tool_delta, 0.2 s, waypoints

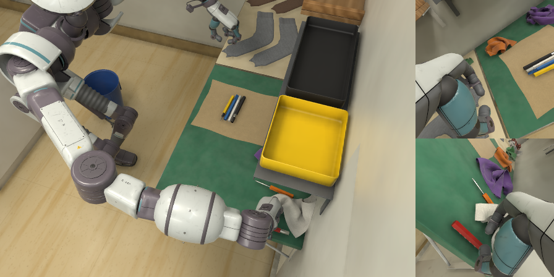R 199 1089 402, 32 94 -11, 34 0 94, 13, tips 24 35 133, 26 82 136, 9 54 93. L 60 961 1137, 0 100 -1, -94 1 33, 11, tips 24 -36 133, 26 -80 135, 9 -54 93. Base. Camera 1918, -1 83 56, 100 1 0

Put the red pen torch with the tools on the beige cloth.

R501500506500500500499t500499500i500500500m500500500 L500500500500500500501t500500500i500500500m500500500 B500500500
